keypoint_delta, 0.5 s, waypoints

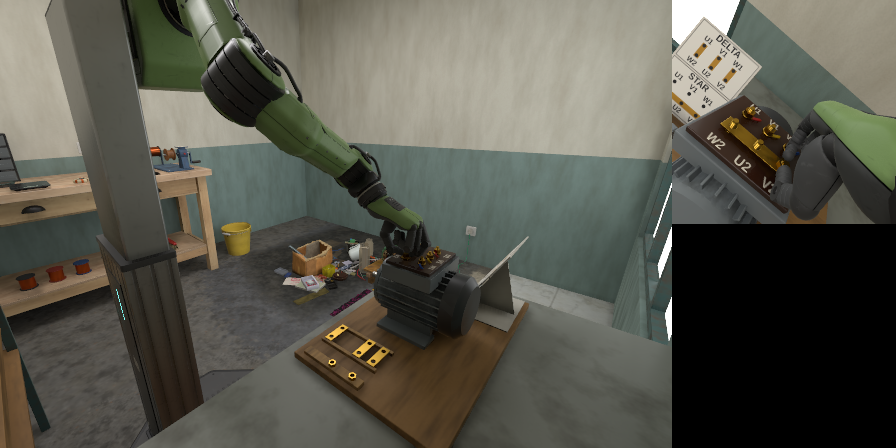R 147 281 599, 9 99 -8, 84 -12 -53, 1, tips 18 35 105, 18 59 108, 7 44 64, -10 42 56. Base. Camera 469, 0 32 95, 100 1 0

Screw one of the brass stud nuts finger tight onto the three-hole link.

R479503501561491509530493498t500503499i501493497m500500499r500500500 B500500500
